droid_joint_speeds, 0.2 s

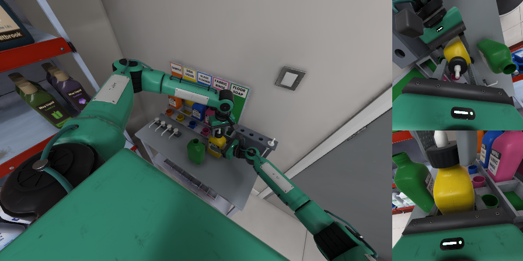R joints 43 11 -73 74 -67 29 -75, 558 194 88, 6 95 -30, 100 -6 0, 62. L joints 87 42 -103 105 83 -76 -68, 558 188 185, 0 -1 -100, -74 67 -1, 53. Torso joints 709. Base. Camera 121 44 736, 54 35 -76, 55 -84 0

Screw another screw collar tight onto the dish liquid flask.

[0.00, 0.00, 0.00, 0.00, 0.00, 0.00, 0.00, 0.48, -0.04, 0.01, 0.05, 0.00, -0.04, -0.04, 1.96, 0.52, 0.001, 0.000, 0.000, 0.00]
